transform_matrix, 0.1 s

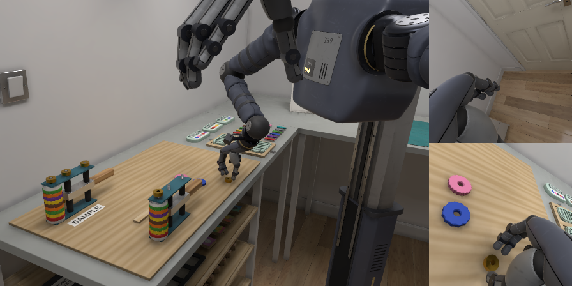R 220 -299 891, 0 0 -100, 35 -94 0, 32, tips 14 23 124, 23 71 125, 6 70 125, -10 40 66, -22 39 59. L 480 414 1362, 0 0 -100, -100 0 0, 96, tips 15 12 123, 21 -106 124, 4 -106 125, -13 -107 122, -28 -104 102. Camera 623 767 1423, -29 -89 -35, -96 29 4
right matrix: 0.938 0.348 0.005 0.220 0.348 -0.938 0.004 -0.299 0.006 -0.002 -1.000 0.891; gripper: 0.032; thumb: 0.014 0.023 0.124; index: 0.023 0.071 0.125; middle: 0.006 0.070 0.125; ring: -0.010 0.040 0.066; little: -0.022 0.039 0.059
left matrix: 0.000 -1.000 0.000 0.480 -1.000 0.000 -0.001 0.414 0.001 0.000 -1.000 1.362; gripper: 0.096; thumb: 0.015 0.012 0.123; index: 0.021 -0.106 0.124; middle: 0.004 -0.106 0.125; ring: -0.013 -0.107 0.122; little: -0.028 -0.104 0.102

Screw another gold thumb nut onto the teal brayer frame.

right matrix: 0.938 0.348 0.005 0.221 0.348 -0.938 0.004 -0.299 0.006 -0.003 -1.000 0.878; thumb: 0.015 0.024 0.124; little: -0.022 0.039 0.058
left matrix: 0.001 -1.000 0.000 0.480 -1.000 -0.001 -0.001 0.414 0.001 0.000 -1.000 1.362
